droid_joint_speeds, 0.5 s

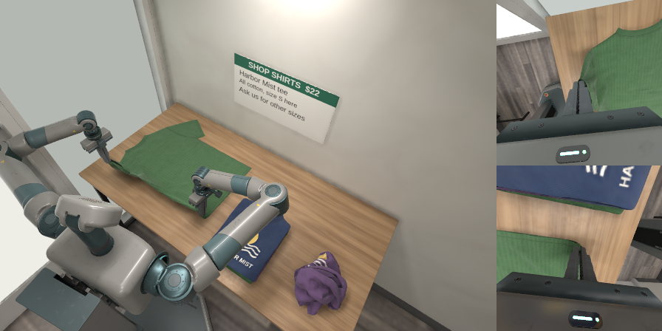R joints 96 26 -106 118 -85 74 10, 465 -64 74, -12 2 -99, -98 17 12, 5. L joints 104 79 -96 117 -84 96 -62, 466 472 182, -1 0 -100, 98 -18 -1, 2. Torso joints 715. Base. Camera -102 -517 1319, 58 24 -78, 42 -91 4

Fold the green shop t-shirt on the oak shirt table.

[-0.02, 0.02, 0.04, -0.20, 0.14, 0.06, -0.24, 0.95, -0.04, -0.34, 0.06, -0.44, 0.01, 0.02, -0.10, 1.00, 0.000, 0.000, 0.000, 0.000]
